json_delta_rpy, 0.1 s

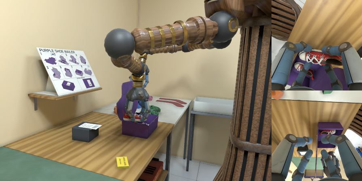R 625 -195 270, -2 37 -93, -73 63 26, 46, tips 0 -33 179, 33 0 179, 0 32 179, -32 0 179. L 493 142 136, -1 1 -100, 20 98 0, 53, tips 0 35 176, 37 4 176, -1 -37 176, -33 2 176. Base. Camera 80 1184 471, 37 -91 -16, -92 -38 3

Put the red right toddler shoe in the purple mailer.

{"left": {"position": {"x": 2.5, "y": -17.1, "z": 0.0}, "rotation": {"roll": -0.1, "pitch": -0.1, "yaw": -5.4}, "grip": 0.19}}
